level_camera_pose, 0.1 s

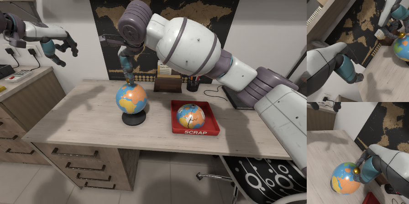R -111 274 516, 1 100 -1, -37 1 93, 17, tips 19 31 154, 26 82 155, 9 55 88. L -360 187 530, -9 90 42, -48 33 -81, 27, tips 21 -25 153, 22 -91 155, 8 -54 93. Base. Camera 528, 0 63 78, 100 0 0
R472568379501600499463501593017t500500500i500500500m500500500 L410547382491590542452533419027t500500500i500500500m500500500 B500500500

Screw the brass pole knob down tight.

R472568379501600499463501593007t484508499i515492499 Lt500501500
